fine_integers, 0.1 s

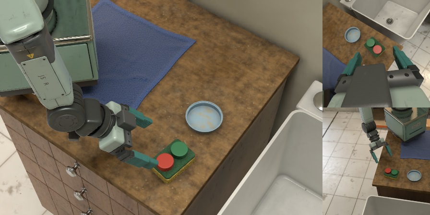R 331 217 139, 2 68 -74, 100 -2 0, 94. Camera 930 167 1137, -56 8 -82, 15 99 -1
33136,21730,13885,-18114,-17684,-7078,9400

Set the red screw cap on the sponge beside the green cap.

33049,20865,14949,-18066,-17678,-7037,9400
